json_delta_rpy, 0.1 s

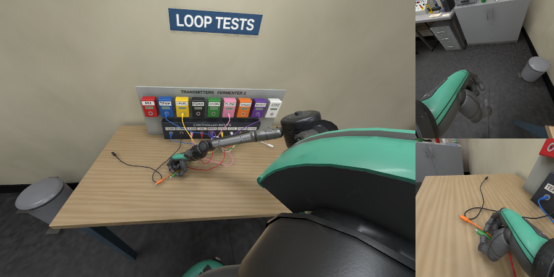R 479 -208 2, -12 48 -87, 96 27 1, 1, tips 18 33 108, 19 54 106, 7 43 68, -9 40 60, -20 39 54. L 422 417 176, 37 -26 -89, -25 -95 18, 10, tips 18 -29 106, 18 -65 108, 6 -44 74, -10 -41 66, -22 -39 60. Base. Head -41 37. Camera 98 -56 559, 56 -52 -64, -65 -76 5

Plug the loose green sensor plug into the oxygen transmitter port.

{"right": {"thumb": {"thumb_x": 0.0, "thumb_y": 0.0, "thumb_z": -1.0}, "little": {"little_x": 0.1, "little_y": 0.1, "little_z": -1.0}}, "left": {"grip": 0.11}}
